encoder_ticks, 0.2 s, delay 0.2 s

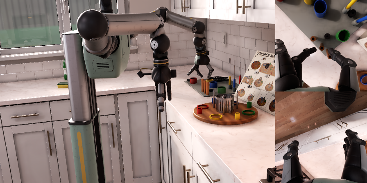R joints 157 74 -146 140 -84 17 59, 338 -358 192, 0 0 -100, 0 100 0, 126, tips 0 -75 145, 23 74 147, 0 74 147, -23 74 147. L joints 114 54 -125 103 -79 -6 -75, 536 421 123, 12 27 -96, 86 -51 -4, 32, tips 0 29 145, 23 -100 132, 0 -21 146, -23 -100 131. Torso joints 824. Base. Camera 448 -1605 573, -16 95 -26, 99 15 -7
3830,2889,383,3643,1087,2236,2717,126,0,-75,145,23,74,147,0,74,147,-23,74,147,3349,2663,624,3218,1153,1984,1192,32,0,29,145,23,-100,132,0,-21,146,-23,-100,131,824,0,0,2048

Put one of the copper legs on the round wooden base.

3830,2889,384,3643,1087,2236,2717,126,0,-75,145,23,74,147,0,74,147,-23,74,147,3347,2660,625,3217,1153,1984,1193,34,0,27,144,23,-103,129,0,-25,146,-23,-101,130,824,0,0,2048
